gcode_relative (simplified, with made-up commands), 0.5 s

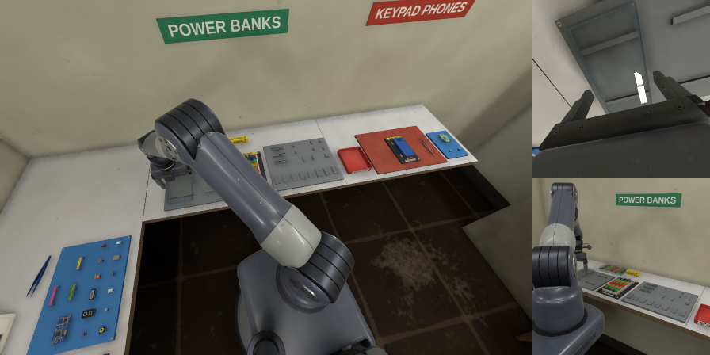R 540 328 823, -1 0 -100, -11 -99 0, 110. Base. Camera 9 133 1525, 53 -17 -83, -31 -95 0

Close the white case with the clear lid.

G91 G1 X0.7 Y0.1 Z-10.5
